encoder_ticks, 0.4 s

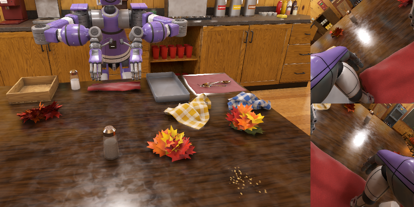R joints 116 40 -88 124 45 -91 90, 507 -85 825, 0 0 -100, 99 -11 0, 71, tips 15 3 125, 21 90 126, 4 90 125, -13 91 121. L joints 118 46 -90 121 48 -76 73, 531 101 824, 0 1 -100, -99 12 0, 72, tips 15 -3 124, 21 -90 125, 4 -90 125, -13 -90 122. Torso joints 293. Base. Camera 1770 -12 1258, -88 16 -44, 18 98 0
3368,2504,1043,3464,2560,1015,3074,71,15,3,125,21,90,126,4,90,125,-13,91,121,3388,2572,1026,3421,2593,1187,2876,72,15,-3,124,21,-90,125,4,-90,125,-13,-90,122,293,0,0,2048

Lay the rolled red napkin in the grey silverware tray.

3374,2494,1031,3443,2559,1022,3083,71,15,4,125,21,90,126,4,90,125,-13,91,121,3385,2563,1026,3393,2596,1210,2848,72,15,-3,124,21,-90,125,4,-90,125,-12,-90,122,293,0,0,2048
